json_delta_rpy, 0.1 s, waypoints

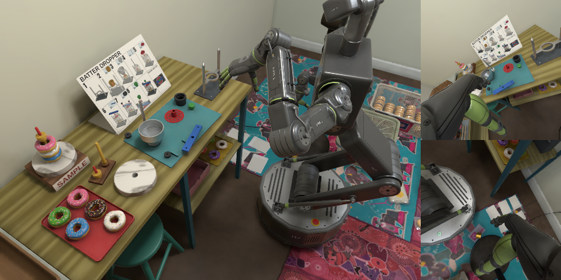R 123 -322 545, -55 -4 -84, 79 29 -53, 96, tips 15 -12 123, 24 106 124, 7 106 125, -10 40 66, -22 39 60. L 374 256 1116, 0 0 -100, -100 0 0, 96, tips 15 12 123, 21 -106 124, 4 -106 125, -13 -107 122, -28 -104 102. Base. Camera 195 1114 1791, 22 -64 -74, -95 -31 -1

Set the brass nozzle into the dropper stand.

{"right": {"position": {"x": -0.1, "y": 0.4, "z": -5.6}, "rotation": {"roll": 0.1, "pitch": 0.0, "yaw": 0.4}, "grip": 0.99, "thumb": {"thumb_x": 0.2, "thumb_y": 0.6, "thumb_z": 0.3}, "index": {"index_x": 0.1, "index_y": 0.2, "index_z": 0.4}, "middle": {"middle_x": 0.1, "middle_y": 0.2, "middle_z": 0.0}, "ring": {"ring_x": -0.1, "ring_y": -0.3, "ring_z": 0.8}, "little": {"little_x": 0.5, "little_y": 0.0, "little_z": 0.6}}, "left": {"position": {"x": 0.0, "y": 0.3, "z": -6.0}}, "base": {"forward": -0.1, "left": -0.1, "turn_left": 0.0}}
